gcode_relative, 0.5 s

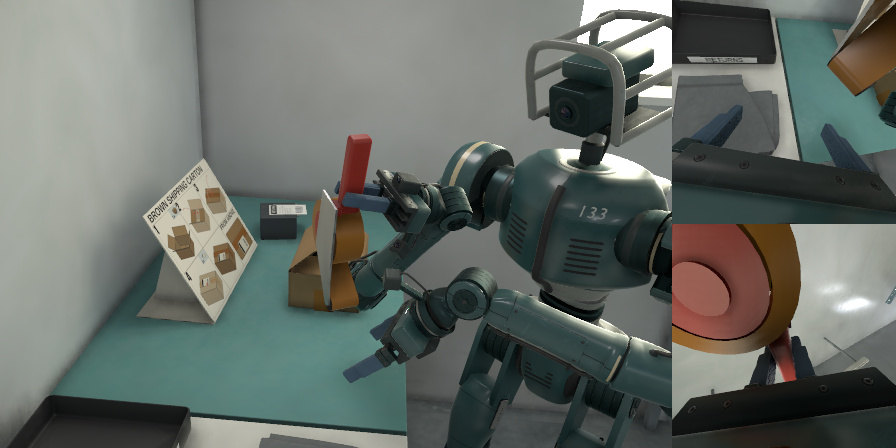R 483 -171 476, 92 -30 27, 36 90 -23, 22. L 505 -94 237, 28 -66 -70, -92 -39 0, 110. Base. Camera 1110 427 816, -65 -64 -41, -71 70 3

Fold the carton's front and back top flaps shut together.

T1 G91 G1 X0.1 Y-0.2 Z-0.2 A-0.2 B0.0 C0.0 S0.3
M100 (base) -48.2 -46.2 -6.1
